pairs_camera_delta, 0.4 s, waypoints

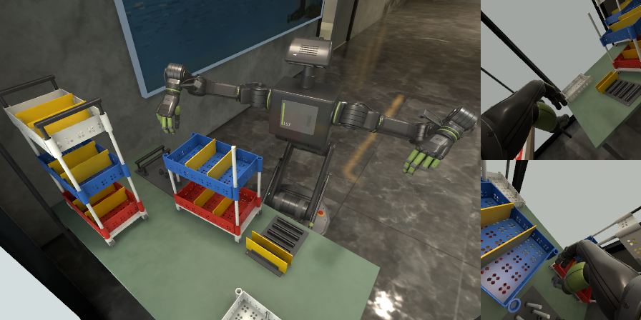R -272 -129 1079, 1 77 64, -34 60 -72, 25, tips 15 27 125, 24 66 126, 6 67 125, -10 40 66, -22 39 59. L 563 35 869, -30 86 43, 76 -6 64, 16, tips 15 -31 124, 24 -63 126, 6 -62 125, -10 -41 66, -21 -39 60. Base. Camera 1002, -2 -76 -64

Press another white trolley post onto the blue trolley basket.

R: position x=-62 y=+36 z=+123 rotation rx=+0.2 ry=-0.4 rz=-1.3 grip=+1 thumb thumb_x=+0 thumb_y=+0 thumb_z=+0 index index_x=+0 index_y=+1 index_z=-1 middle middle_x=+0 middle_y=+1 middle_z=+0 ring ring_x=+0 ring_y=+0 ring_z=+0 little little_x=+1 little_y=+0 little_z=+0 | L: position x=+0 y=+0 z=+0 rotation rx=+0.0 ry=+0.0 rz=+0.0 grip=+1 thumb thumb_x=+0 thumb_y=+1 thumb_z=+0 index index_x=+0 index_y=-1 index_z=+0 middle middle_x=+0 middle_y=-1 middle_z=+0 ring ring_x=+0 ring_y=+0 ring_z=+0 little little_x=+0 little_y=+0 little_z=+0 | base forward=+0 left=+0 turn_left=+0.0
